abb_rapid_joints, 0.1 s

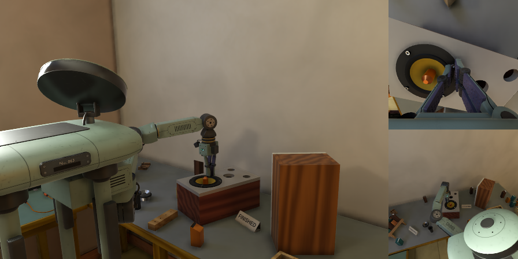R joints -51 114 88 80 66 95 -122, 785 76 173, 0 0 -100, 100 3 0, 6. Torso joints 604. Base. Camera -331 -899 701, 71 67 -21, 69 -73 -3
MoveAbsJ [-50.6,114.0,88.4,79.8,66.4,95.4,-122.2], vmax, fine, tool0;
g_MoveTo 6.2;
Set_torso [604.0];
Set_base [0.0,0.0,0.0];

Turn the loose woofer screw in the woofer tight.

MoveAbsJ [-51.0,111.7,85.6,80.5,68.9,97.4,-94.8], vmax, fine, tool0;
g_MoveTo 0.3;
